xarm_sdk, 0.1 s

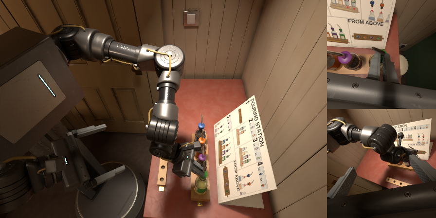R 445 6 515, 37 84 -40, 81 -50 -31, 110. L 647 165 233, 64 16 -75, 23 -97 0, 7. Base. Camera 709 -110 944, -37 52 -77, 87 49 -8
right.set_servo_cartesian([444.8, 5.9, 514.6, -142.5, -59.8, 24.7])
right.set_gripper_position(850)
left.set_servo_cartesian([646.6, 164.9, 233.2, -179.8, -41.1, 13.4])
left.set_gripper_position(52)
base.move(0.0, 0.0, 0.0)

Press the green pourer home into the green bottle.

right.set_servo_cartesian([444.5, 6.3, 514.7, -142.5, -59.8, 24.7])
left.set_servo_cartesian([644.5, 162.2, 230.1, -180.4, -40.9, 14.3])
left.set_gripper_position(0)
